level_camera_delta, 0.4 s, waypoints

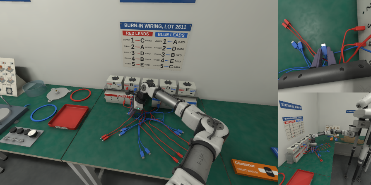R -54 604 545, -46 89 -2, -4 0 100, 16. Base. Head 7 39. Camera 658, 0 63 78, 100 0 0

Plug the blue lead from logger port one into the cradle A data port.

R477417512500543502484 B500500500
